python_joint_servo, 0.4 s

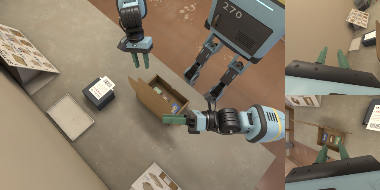R joints 75 39 -51 98 81 -85 23, 522 -159 269, 16 45 -88, 46 -82 -34, 35. L joints 78 40 -70 92 60 -7 -50, 644 84 353, 68 -73 -5, -38 -30 -87, 34. Torso joints 497. Base. Camera 847 171 1039, -28 -28 -92, -72 69 1
right.servo_j([1.305, 0.689, -0.894, 1.702, 1.419, -1.485, 0.406])
right.gripper.move(0.035)
left.servo_j([1.359, 0.698, -1.229, 1.602, 1.049, -0.114, -0.866])
left.gripper.move(0.034)
torso.move(0.497)
base.move(0.000, 0.000, 0.000)

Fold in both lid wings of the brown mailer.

right.servo_j([1.288, 0.715, -0.841, 1.489, 1.583, -1.480, -0.389])
left.servo_j([1.495, 0.720, -1.422, 1.486, 1.586, -0.482, -1.012])
